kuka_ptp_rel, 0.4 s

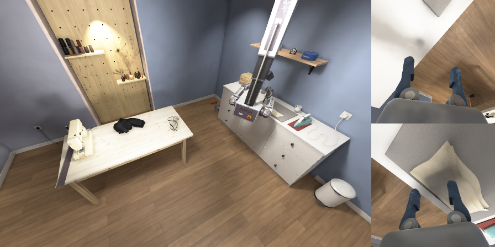R joints 125 -5 30 52 57 -64 -69, 505 -134 108, 0 0 -100, 59 -80 0, 55. L joints 132 -10 19 60 22 -70 -92, 500 92 123, 0 0 -100, -100 2 0, 72. Torso joints 399. Base. Camera -1664 -239 1303, 59 44 -68, 60 -80 0

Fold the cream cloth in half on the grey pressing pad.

R: PTP_REL {A1 -4.23, A2 -2.32, A3 -0.79, A4 -6.79, A5 3.18, A6 -1.14, A7 11.98}
R: GRIP(49.1)
